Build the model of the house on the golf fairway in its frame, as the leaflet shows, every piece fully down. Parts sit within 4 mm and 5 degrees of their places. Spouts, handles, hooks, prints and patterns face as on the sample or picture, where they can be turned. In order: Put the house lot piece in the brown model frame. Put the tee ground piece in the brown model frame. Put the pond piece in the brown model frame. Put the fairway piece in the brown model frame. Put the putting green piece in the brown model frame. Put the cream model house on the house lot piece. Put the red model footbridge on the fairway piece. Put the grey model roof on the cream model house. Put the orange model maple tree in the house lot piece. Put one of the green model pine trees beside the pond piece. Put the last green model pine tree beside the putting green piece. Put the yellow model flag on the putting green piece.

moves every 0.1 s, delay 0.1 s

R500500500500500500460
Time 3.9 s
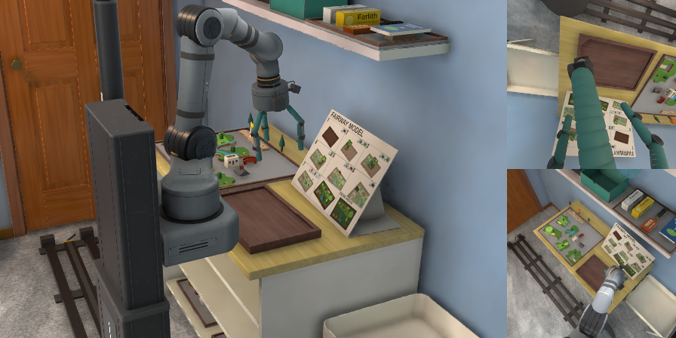C523 R514673688511599508402509519128e467577644

R500496500500499500460
R501490499500498500460
R504490496500495500460
R507495492500490500460
R511502489500484501460
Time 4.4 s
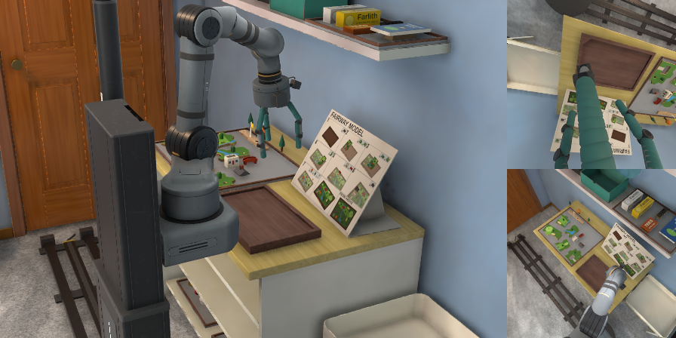C523 R516669687511599508401510513103e467577643

R513510485500478501460
R515516481501475500460
R515520479501474500460
R515522479501474499462
R514523479501473499500
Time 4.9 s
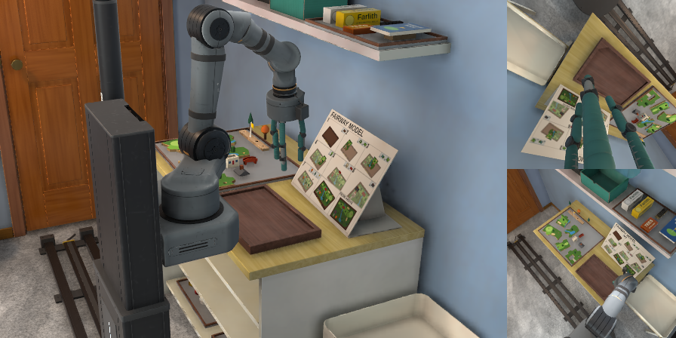C523 R523677677505599513405509470058e474577640

R513523478501473499500
R513523477502473499500
R512523477502473498500
R511523476503473498500
R511522476503473498500e530504497
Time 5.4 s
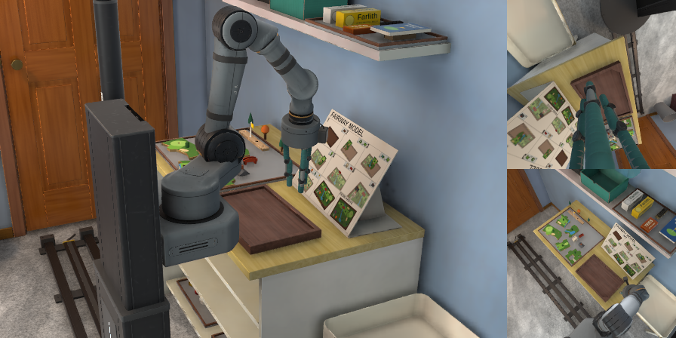C523 R530690665500598517432513428034e488577638

R511522475503473497500e530507498
R509523475503473497500e531508494
R509523474503473497500e532510490
R509523473504473496500e531513487
R508523473504473496500e529515485
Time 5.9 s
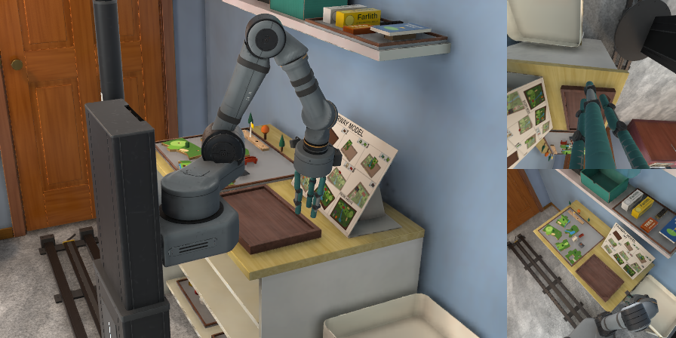C523 R536703651494597523475521405034e506581634

R507523473504473495500
R507523472504474495500
R507523472504475496500
R505523475504478496500
R503522481503483496500
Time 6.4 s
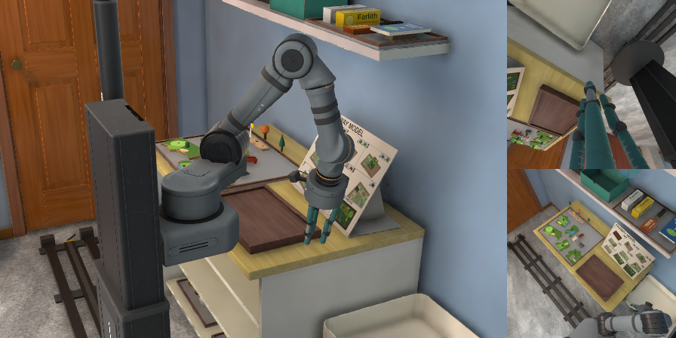C523 R540715637489595528523530407034e523590623

R501521488502488497500
R501519494500493498500
R500515497
R500510499
R500505500500500500500
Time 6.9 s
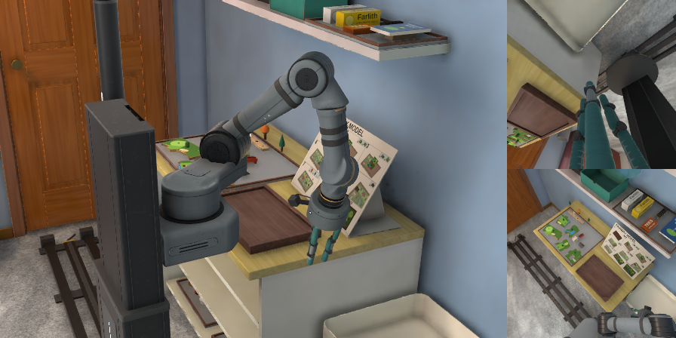C523 R541726632488595528538531413034e532599616

hold
hold
R500500500
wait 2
B500502500
B500506500
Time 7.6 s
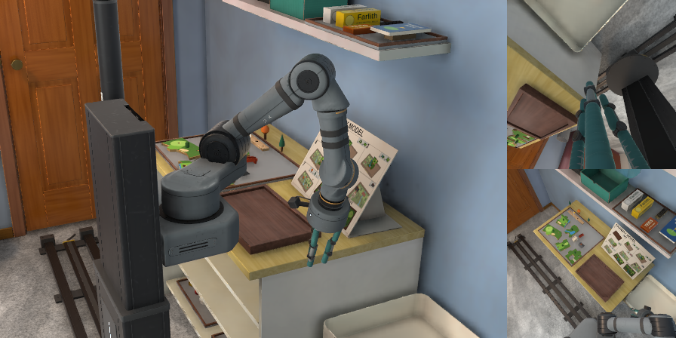C523 R541727632488595528538531413034e532600615

B500513500
R500500501 B501520501
B501526501
B500532501
B501538501
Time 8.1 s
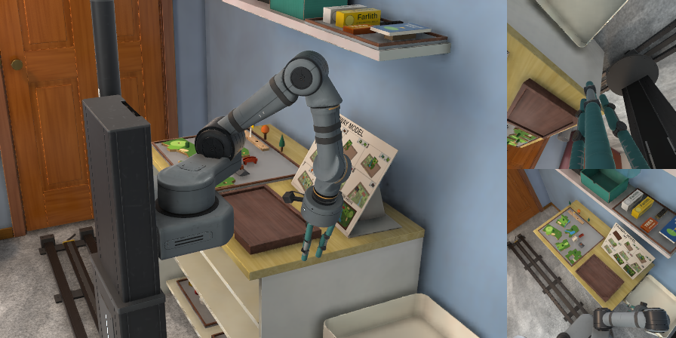C523 R537727641487595528538531413034e529600623

B502544501
B501549501
B501553501
B502557501
B502561501
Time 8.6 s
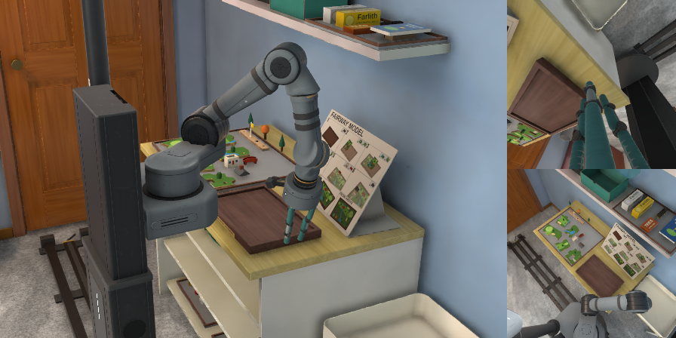C523 R525726665487595528539531413034e519600646

B502564501
B502567502
B502570502
B502571501
B503572501
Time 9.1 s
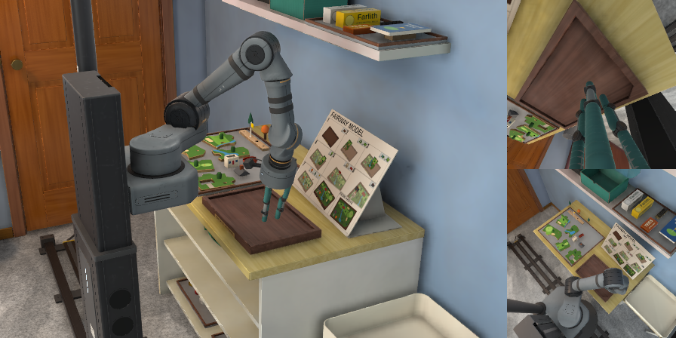C523 R510727699487595528539531413034e504600679

B503572502
B502573502
B503572502
B503570501
B502568501
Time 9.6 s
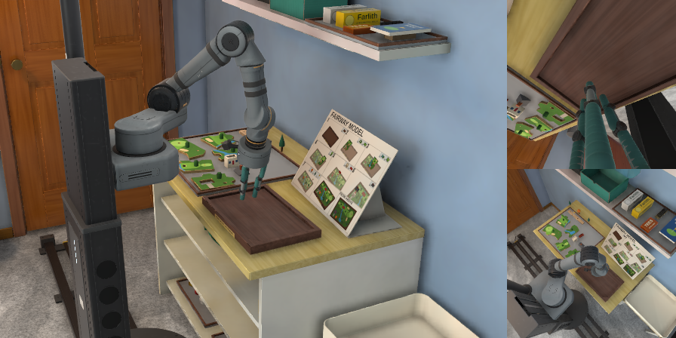C523 R493726735487595528540531414034e487600715

B503565502
B503563502
B503559501
B503555501
B502551501
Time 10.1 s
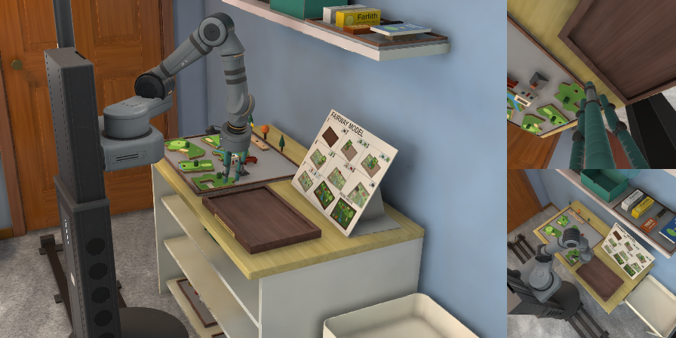C523 R479727767487595528540531414034e472600748

B502546501
B502540501
B502534501
B501528501
B501523500
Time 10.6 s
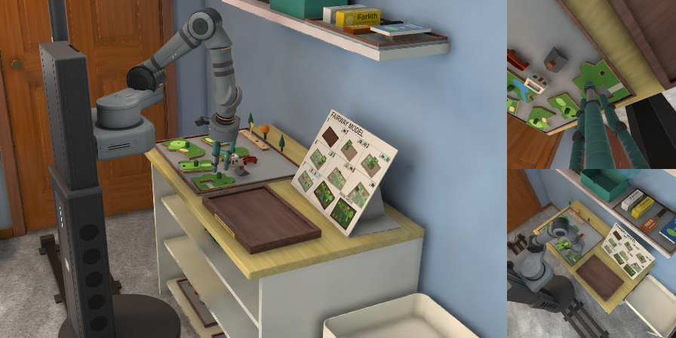C523 R469727788487595528541531414034e462600770

B501517500
B500510500
hold
hold
hold
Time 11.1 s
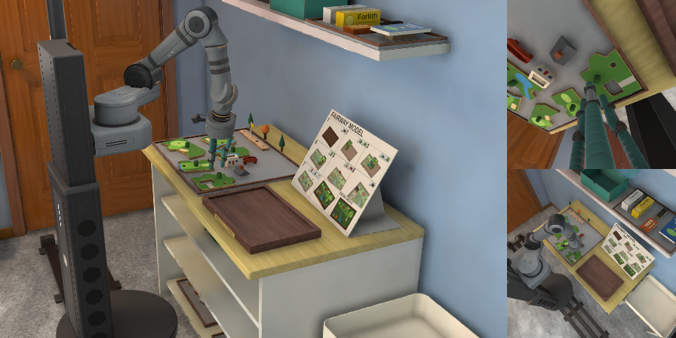C523 R467726794487595528541531414034e459600777

hold
hold
hold
R501500499
R504502497500501500500
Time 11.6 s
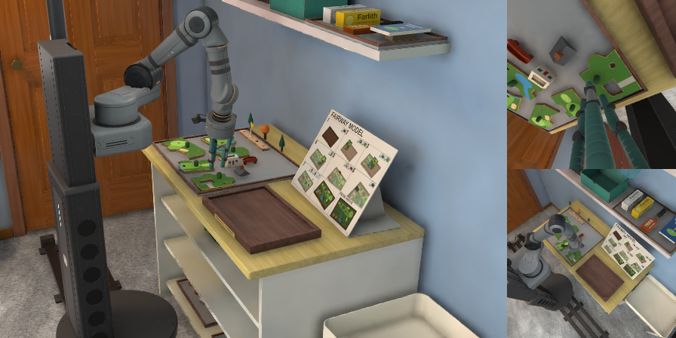C523 R467727793487595528541531414034e459600777

R507504495
R507509494500502500500
R506514495
R503517498
R501516500
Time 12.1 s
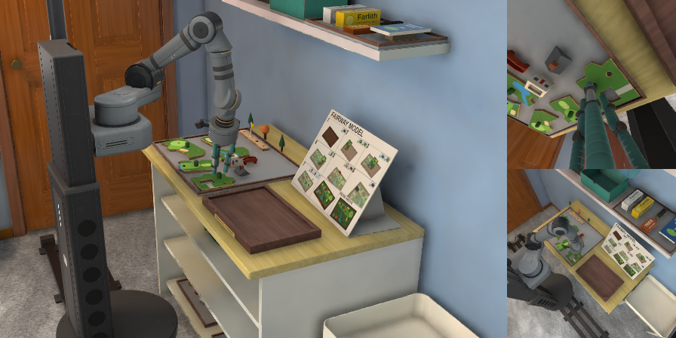C523 R470731791487595528539531413034e462604774

R500511500
R500505500
R500502500
hold
hold
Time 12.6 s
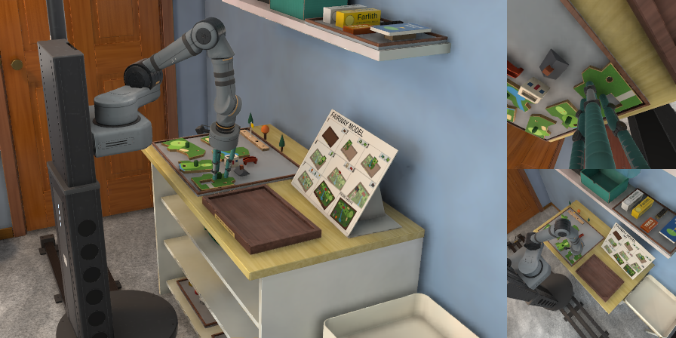C523 R470736791487595528539531413034e464608774

R500500500500500500479
hold
hold
hold
hold
